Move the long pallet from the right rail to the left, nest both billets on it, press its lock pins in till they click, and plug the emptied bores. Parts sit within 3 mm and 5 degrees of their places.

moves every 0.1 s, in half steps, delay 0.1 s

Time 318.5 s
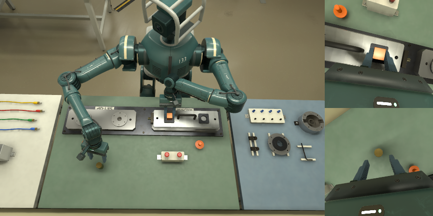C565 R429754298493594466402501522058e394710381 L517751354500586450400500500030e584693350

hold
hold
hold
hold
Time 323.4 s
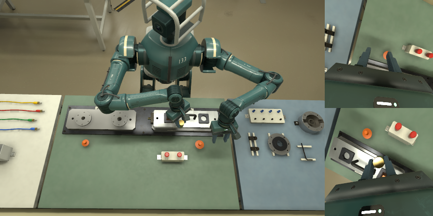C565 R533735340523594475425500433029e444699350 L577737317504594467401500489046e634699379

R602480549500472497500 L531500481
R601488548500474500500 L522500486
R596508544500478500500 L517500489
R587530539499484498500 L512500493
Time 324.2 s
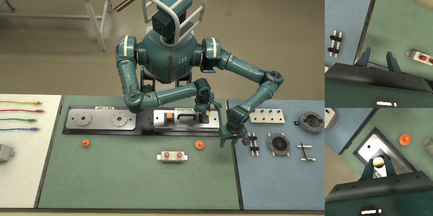C565 R565742355529594481445500416029e476699351 L585737313504594467401500489046e636701381

R499516498
hold
R499502498
hold
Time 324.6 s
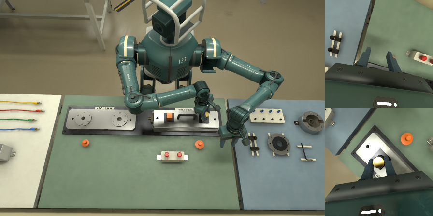C565 R565745355529594481445500416029e476701351 L585737313504594467401500489046e636701381

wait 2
R500498500499500498500
R500500500498500497500
R500502500496500495500
R499502498495500494500
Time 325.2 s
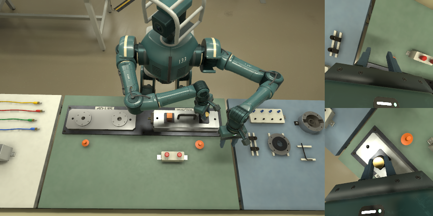C565 R565745355530593481445500416029e475702350 L585737313504594467401500489046e636701381

R499502498495500494500
R500502500495500494500
R500504500
R500506500
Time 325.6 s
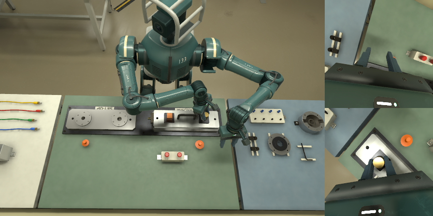C565 R565746355534591477445500416029e473702350 L585737313504594467401500489046e636701381

R500510500
R498510501
R498510501499500498500
R500510500
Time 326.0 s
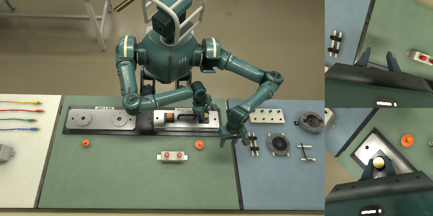C565 R565748355534591477445500416029e473703350 L585737313504594467401500489046e636701381

R500512500
R500516500
R502500499500500500500
R502500499501500502500
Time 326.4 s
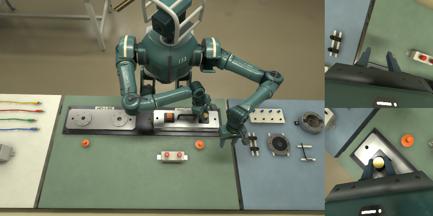C565 R565749355536590476445500416029e472704350 L585737313504594467401500489046e636701381

hold
R500500500
hold
hold
R500494500502500503500
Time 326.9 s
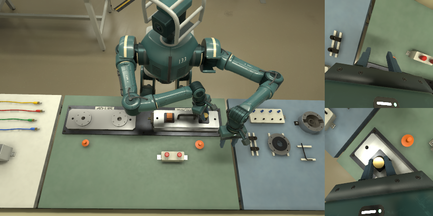C565 R565749355536590476445500416029e472704350 L585737313504594467401500489046e636701381

R500488500
R500484500
R498488501
R500492500
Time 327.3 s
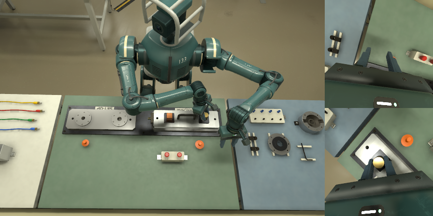C565 R565747355534591477445500416029e473703350 L585737313504594467401500489046e636701381

hold
R500496500
hold
hold
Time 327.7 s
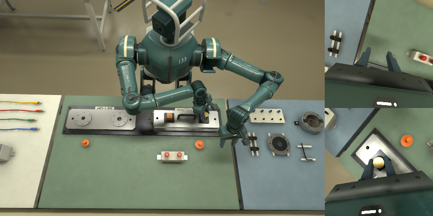C565 R565746355534591477445500416029e473702350 L585737313504594467401500489046e636701381

hold
R500500500
R500502500
R500506500
R500508500
R500510500
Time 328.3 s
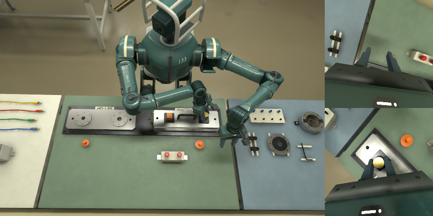C565 R565747355534591477445500416029e473703350 L585737313504594467401500489046e636701381

R500510500
R500510500
R500510500
R500514500
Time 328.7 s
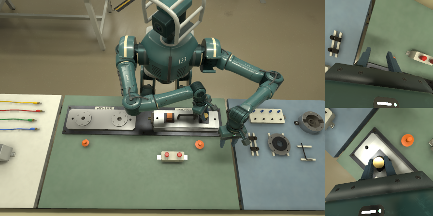C565 R565749355535591477445500416029e473704350 L585737313504594467401500489046e636701381

R500518500500500500500
R500500500
hold
hold
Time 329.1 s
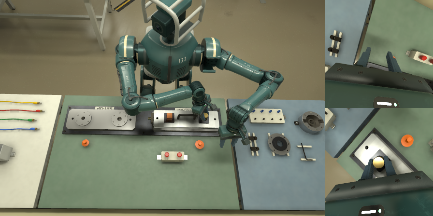C565 R565749355535590476445499417029e472704350 L585737313504594467401500489046e636701381

hold
hold
hold
R500494503
R500488503500498500500
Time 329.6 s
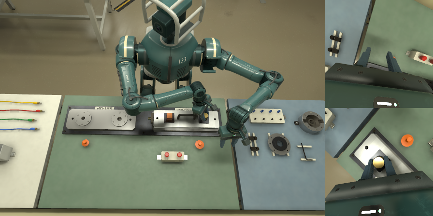C565 R565749355535591476445499417029e473704350 L585737313504594467401500489046e636701381

R500484500
R499486498
hold
R500494500
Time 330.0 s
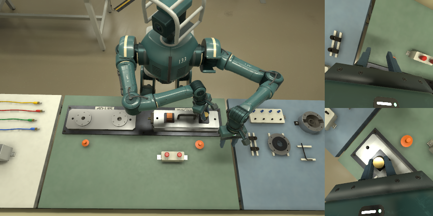C565 R565746355535591477446499416029e473702350 L585737313504594467401500489046e636701381

hold
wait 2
R500500500
R502502499
R502506499
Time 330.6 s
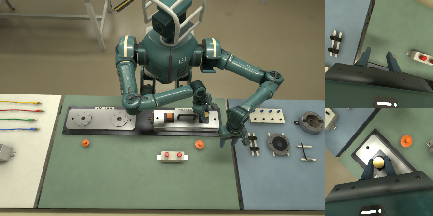C565 R565746355535591477446499416029e473702350 L585737313504594467401500489046e636701381

R500510500
R498510501
R498510501
R500510500
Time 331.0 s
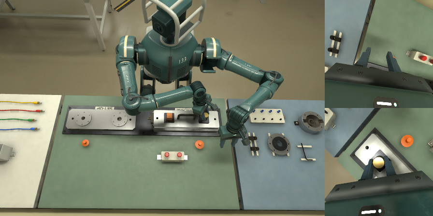C565 R565748355535591477446499416029e473703350 L585737313504594467401500489046e636701381

R500512500
R500514500
R500518500
R502500499
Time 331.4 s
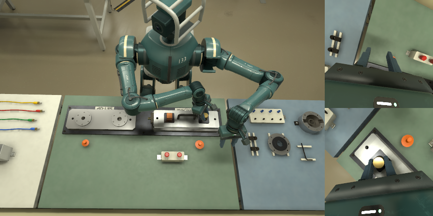C565 R565749355536590476446499416029e472704350 L585737313504594467401500489046e636701381

hold
hold
hold
hold
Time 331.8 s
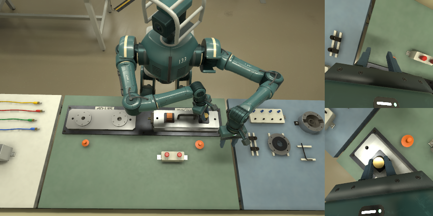C565 R565748354535591476446499416029e473704350 L585737313504594467401500489046e636701381

hold
R500494503
R500488503
R500484500
R500486500
hold
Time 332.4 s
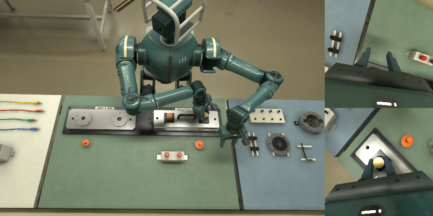C565 R565747355535591477446499416029e473703350 L585737313504594467401500489046e636701381

hold
hold
R499498498501500502500
R500500500504500505500
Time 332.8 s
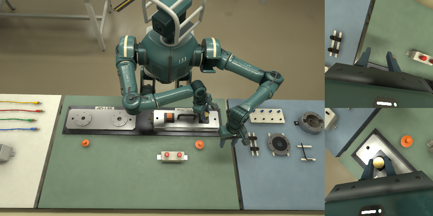C565 R565746355535591477446499416029e473702350 L585737313504594467401500489046e636701381

R500502500504500505500
R498502501504500505500
R498502501505500506500
R498502501505500506500
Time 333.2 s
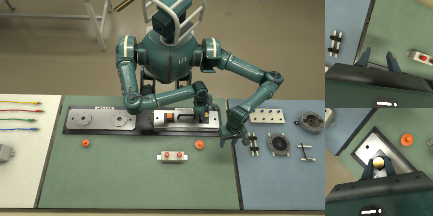C565 R565747355531593480446500416029e474702350 L585737313504594467401500489046e636701381

R500504500502500506500
R500508500
R500510500
R500510500
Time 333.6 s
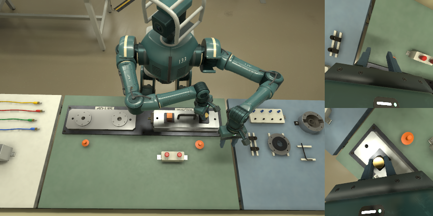C565 R565748355528594481446499416029e476702351 L585737313504594467401500489046e636701381

R499510498
R500512500
R500514500
R500510500
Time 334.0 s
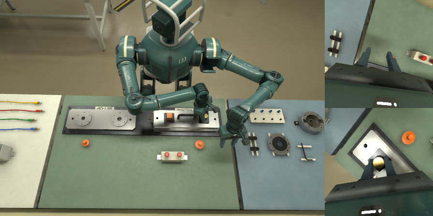C565 R565751355528594481446499416029e476703350 L585737313504594467401500489046e636701381

R500510500
R500510500
R500512500
R500500500
hold
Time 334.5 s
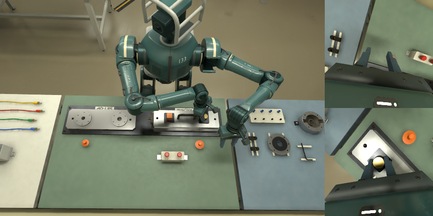C565 R565751355529594481445499416029e475704350 L585737313504594467401500489046e636701381

R500498500500500500500
hold
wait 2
R500500500500500500512 L497500500
L495502497
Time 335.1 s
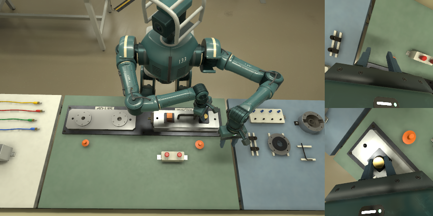C565 R565751355528594481445499416029e475704350 L585737313504594467401500489046e636701381

L489504493
R500498500 L484506490500502500500
R500486500 L479506486500504500500
R499470498500500500519 L475506484500506500500
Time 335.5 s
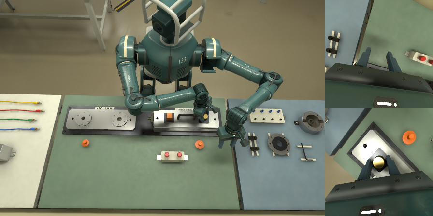C565 R565751355528594481445499416041e475704350 L583738311503594467401500489046e634701380

R490446497500502500500 L470508481500506500500
R477432493500504500500 L461512477500508500500
R448434482500512500500 L460512475500510500500
R422448472500520500500 L460512475497512500500
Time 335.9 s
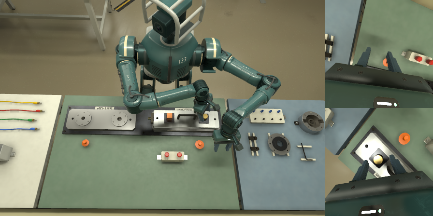C565 R563741354528594480444499417060e474699350 L577740307502595468400500494046e630701374

R403464467500526500500 L460510475497512500500
R394476466501530502500 L459512474500512500500
R393486464501532502500 L459512474500510500500
R392490463501532502500 L459512474498510501500
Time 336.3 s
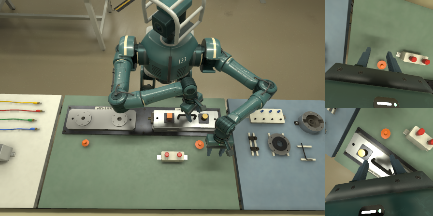C565 R544733348525594476431500428060e457695349 L568742302499594467400500502046e625702369

R392492463500532500500 L460510475498510501500
R390492464500532500500 L460510475500510500500
R390492464501532502500 L464510477500510500500
R390490464501532502500 L468510479498508501500
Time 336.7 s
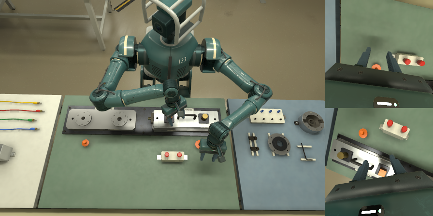C565 R522731340519594471416500445060e438695352 L560745297497594467400500509046e618702363

R392490463501532502500 L475508484498506501500
R393490464500530500500 L479506489499504498500
R394492466500528500500 L484504490
R398492468500524503500 L488504491
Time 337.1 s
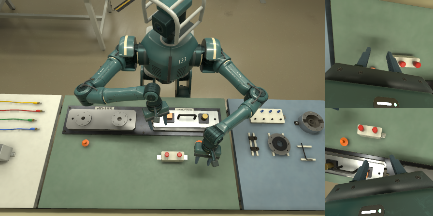C565 R499729332512594468406500466060e420696359 L554746293495594467401500514046e614703360

R418494473500516503500 L493502495
R438494480500510500500 L496502498
R463496488500504500500
R482498494
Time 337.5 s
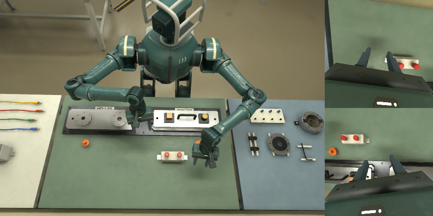C565 R482727327507594467402500478060e409698366 L553747292496594466401500514046e612703359

hold
hold
L499500498
hold
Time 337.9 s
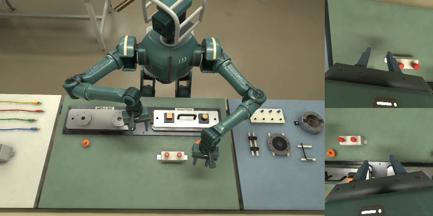C565 R479727326507594467402500478060e408698367 L552747292496594466401500514046e612703359

hold
B497496500
B491488500
B484479501
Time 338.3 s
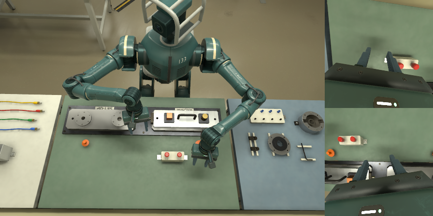C565 R479727326507594467402499478060e407698368 L552747292495594467401500514046e611703359

B479473501
B476469501
B476468500
B477469501
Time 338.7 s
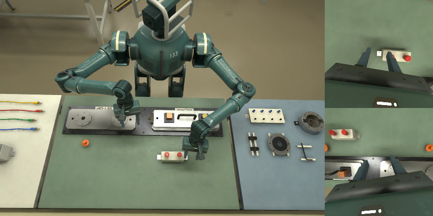C565 R468727335507594467402500478060e397698375 L540747301495594466401500514046e601703367

B480473501
B484480501
B491488500
hold
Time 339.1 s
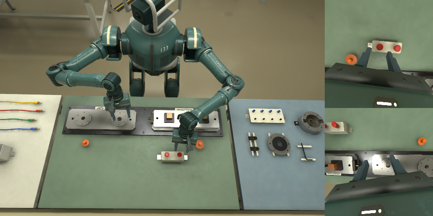C565 R457727343507594467402500478060e386698384 L530747309496594466401501514046e590703376

hold
hold
hold
hold
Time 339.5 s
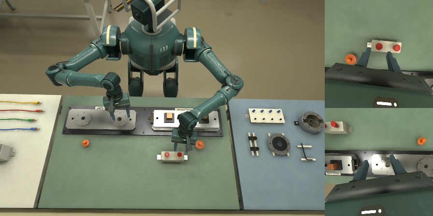C565 R457727343507594467402500478060e385698384 L530747309496594466401500514046e589703376

hold
hold
L499510498
L498522494
L497538487
